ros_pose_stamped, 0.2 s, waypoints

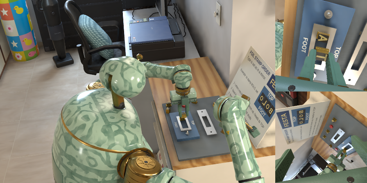R 504 -161 322, 53 53 -66, -68 -21 -71, 110. L 493 230 83, -1 -1 -100, 97 -25 0, 20. Camera -98 -987 1096, 25 80 -54, 93 -36 -10
right_pose: {position: {x: 0.5037, y: -0.1611, z: 0.3220}, orientation: {x: -0.772, y: 0.485, z: -0.090, w: 0.402}}
right_gripper: {position: 0.1100}
left_pose: {position: {x: 0.4929, y: 0.2296, z: 0.0833}, orientation: {x: 0.792, y: 0.611, z: -0.004, w: 0.000}}
left_gripper: {position: 0.0200}

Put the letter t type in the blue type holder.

right_pose: {position: {x: 0.5044, y: -0.1618, z: 0.3223}, orientation: {x: -0.772, y: 0.483, z: -0.087, w: 0.403}}
left_pose: {position: {x: 0.4914, y: 0.2332, z: 0.0646}, orientation: {x: 0.790, y: 0.613, z: -0.003, w: -0.002}}
left_gripper: {position: 0.0000}
